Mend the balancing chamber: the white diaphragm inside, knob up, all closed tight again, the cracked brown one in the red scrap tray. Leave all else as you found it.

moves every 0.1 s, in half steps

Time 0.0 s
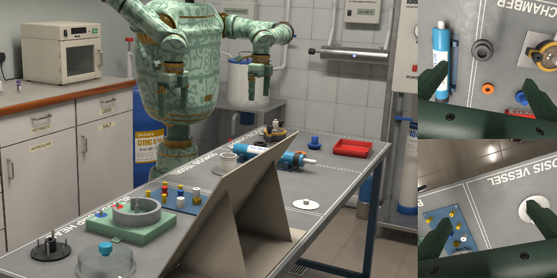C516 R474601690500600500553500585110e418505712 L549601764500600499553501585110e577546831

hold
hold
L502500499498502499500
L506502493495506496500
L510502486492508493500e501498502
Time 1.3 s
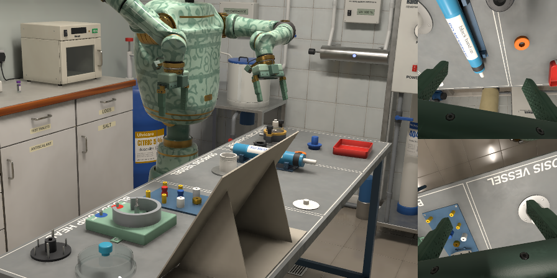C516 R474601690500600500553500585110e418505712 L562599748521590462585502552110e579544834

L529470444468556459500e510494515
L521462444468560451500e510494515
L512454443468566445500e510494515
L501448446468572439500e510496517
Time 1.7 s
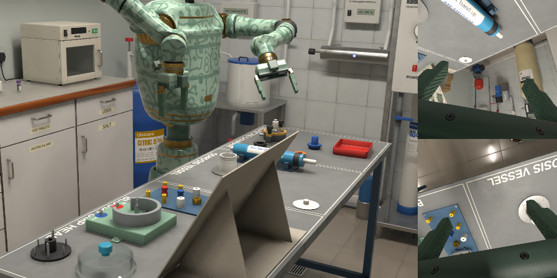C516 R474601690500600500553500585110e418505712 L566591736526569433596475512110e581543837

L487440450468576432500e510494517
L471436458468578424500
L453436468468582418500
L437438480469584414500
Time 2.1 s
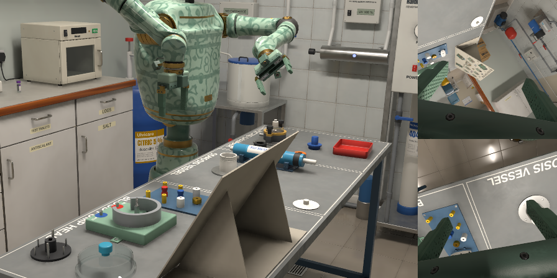C516 R474601690500600500553500585110e418505712 L559578727511541409562426474110e583541841

L424446495469586408500
L414458510468588403500e509494519
L409474528466588401500
L410492543465588398500
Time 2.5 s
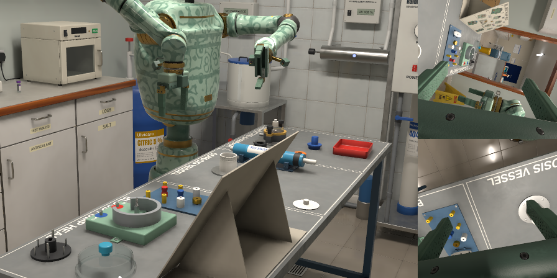C516 R474601690500600500553500585110e418505712 L544571729479526406491403476110e584538844

L414512558465588398500
L424532574467590399500
L440550585468588401500
L461566591472588404500
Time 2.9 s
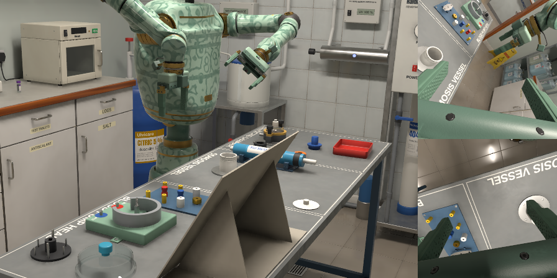C516 R474601690500600500553500585110e418505712 L527579745443538427423445532110e586537848

L483576595475586407500
L504580595478584412500
L523582594482582418500e503490511
L540578591489580422500e503492511
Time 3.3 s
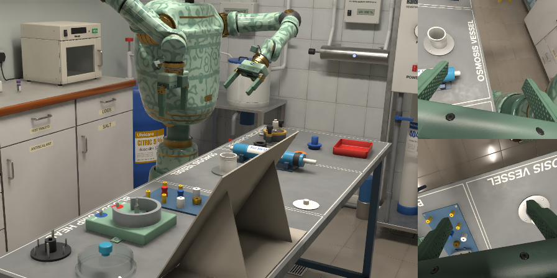C516 R474601690500600500553500585110e418505712 L528594762440564452434494575110e587534851

L556572585494576427500e502490509
L567560578498570435500e500488506
L574550569501564440500e500490506
L576542562505558447500e502492509
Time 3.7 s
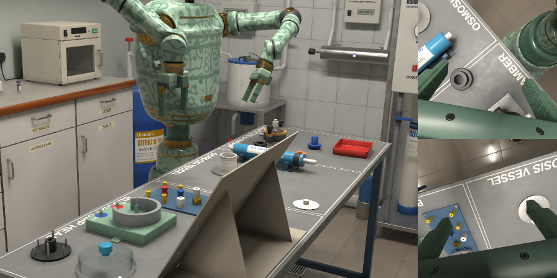C516 R474601690500600500553500585110e418505712 L541607779460589477484518597110e587532854

L576532555508552452500e502492509
L571524548508546457500e502492509
L564514539509540463500e499492502
L557508533509532469500e499494502
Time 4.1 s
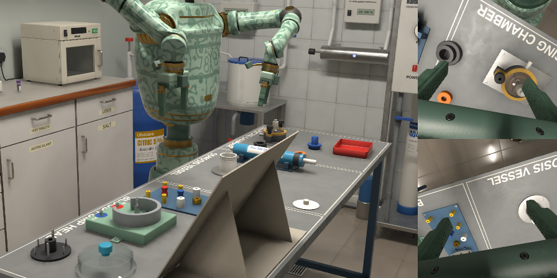C516 R474601690500600500553500585110e418505712 L557613790486599493525510596110e588531856

L548506527509526476500e501496504
L538502521508520479500e501496504
L527502516506514485500e500500500
L516500509505508491500
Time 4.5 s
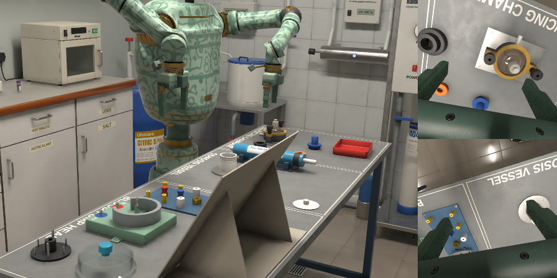C516 R474601690500600500553500585110e418505712 L564613794499600500539501592110e588531857

hold
L502498501
hold
hold
L499502502498502499460
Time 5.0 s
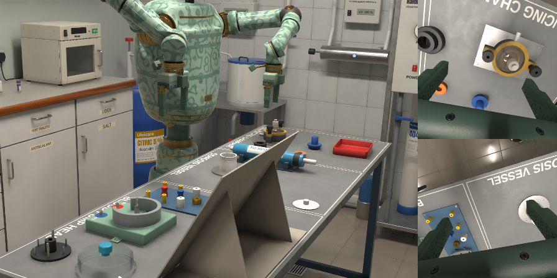C516 R474601690500600500553500585110e418505712 L565613794500600500539500592110e588530857

L499508502498512499460
L498518501498526499460
L500536500500548500464
L500552500500570500500
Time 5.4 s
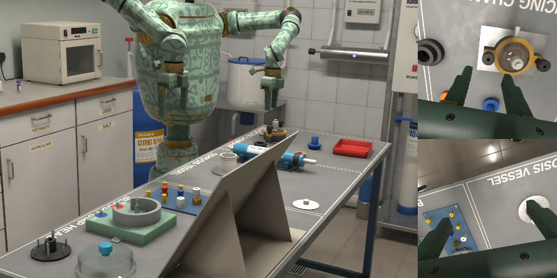C516 R474601690500600500553500585110e418505712 L565619794500600500562500579044e588532856

L501562502500584500500
L501564504500588500500
L499556502498578499500
L499546502498558499500
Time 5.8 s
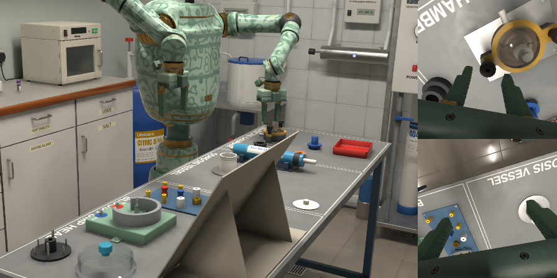C516 R474601690500600500553500585110e418505712 L565630794500600500593500537044e587537852

L500542500500532500500
L499540502500512500500
L500526500
hold
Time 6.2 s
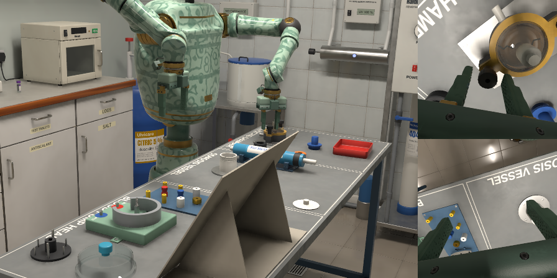C516 R474601690500600500553500585110e418505712 L565638794500600500597500523044e587542850

hold
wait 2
L499500502500500500468
hold
hold
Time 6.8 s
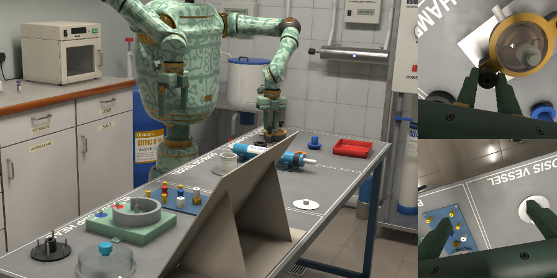C516 R474601690500600500553500585110e418505712 L565638795500600499597500523025e587542850

hold
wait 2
L500498500500452500500
L500498500500406500500
L498498499500386500500
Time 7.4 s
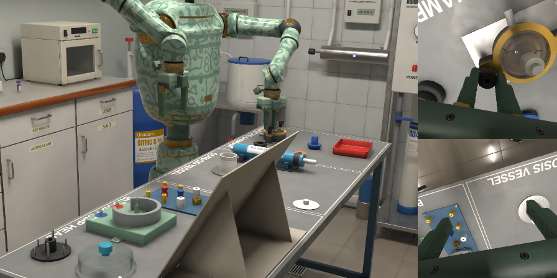C516 R474601690500600500553500585110e418505712 L566638795500600499590500544025e587544851

L498498499500384500500
L498498499500384500500
L498498499500384500500
L498498499500384500500
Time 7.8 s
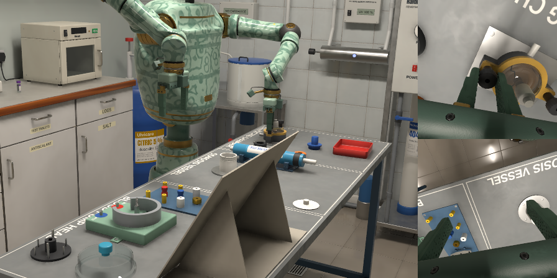C516 R474601690500600500553500585110e418505712 L566638795501600499518501598024e588549854

L498498499499384502500
L498498499499384502500
L498498499500386500500
L498498499502384501500
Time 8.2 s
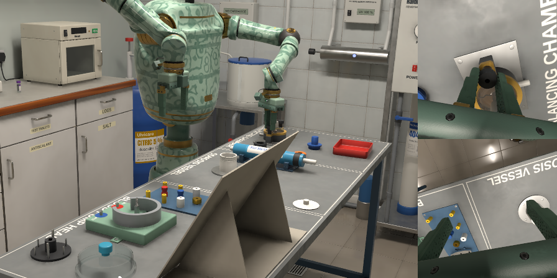C516 R474601690500600500553500585110e418505712 L566638795501600499447501585024e588554857

L499498498499384502500
L499498498499384502500
L499498498499384502500
L499498498499384502500
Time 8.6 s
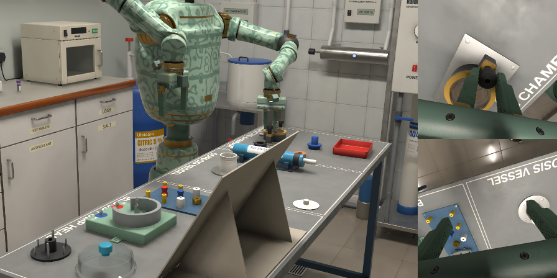C516 R474601690500600500553500585110e418505712 L566638795501600500400501508024e587561860

L499498498499386502500e492540514
L499498498500386500500
L499498498500384500500
L499498498500384500500
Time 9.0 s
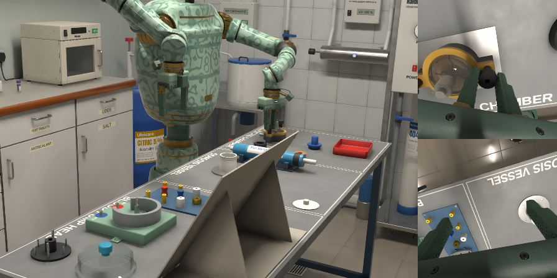C516 R474601690500600500553500585110e418505712 L566638795500600500427500431024e586568863

L499498498500384500500
L499496498500384500500
L499496498500384500500e490524505
L499496498500384500500e495510503
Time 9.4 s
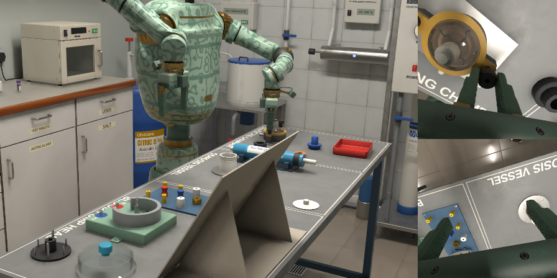C516 R474601690500600500553500585110e418505712 L565638795500600500502500400024e583575865

L499496498500384500500e498502499
L499496498500386500500e501498498
L499496498500392500511e502496499
L499496498500430500500
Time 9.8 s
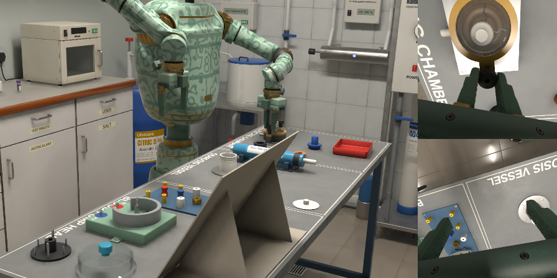C516 R474601690500600500553500585110e418505712 L565638795500600500568500427024e583575865

hold
hold
L499500502500508500500
L500500500500546500500
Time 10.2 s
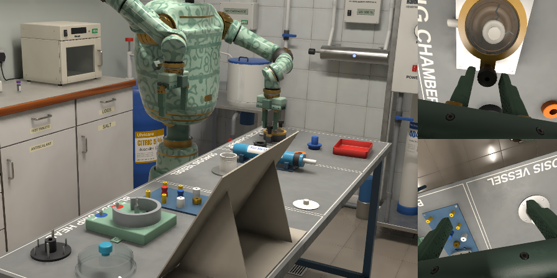C516 R474601690500600500553500585110e418505712 L565638794500600500581500441035e583575864

L500500500500590500500
L500500500500612500500
L499500502500616500500
L499498502500616500500
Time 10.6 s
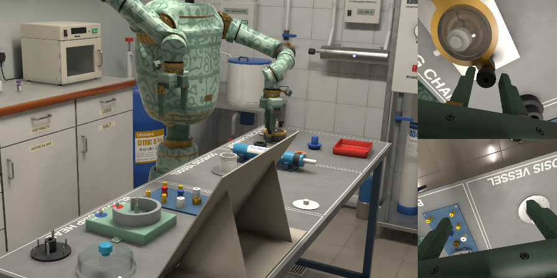C516 R474601690500600500553500585110e418505712 L566638794500600500522500402035e585569863

L499498502499616502500
L500498500499616502500
L500500500498616499500
L500500500498616499500
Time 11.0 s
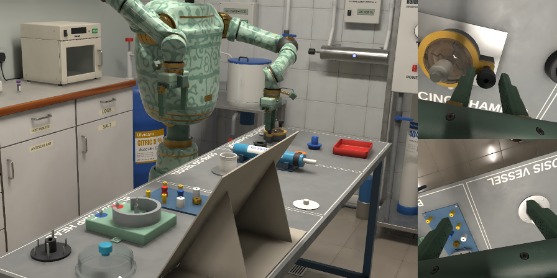C516 R474601690500600500553500585110e418505712 L566638794500600500442500419035e587562860

L499498502500616500500
L499498502500614500500
L498498501500614500500
L500500500500616500500
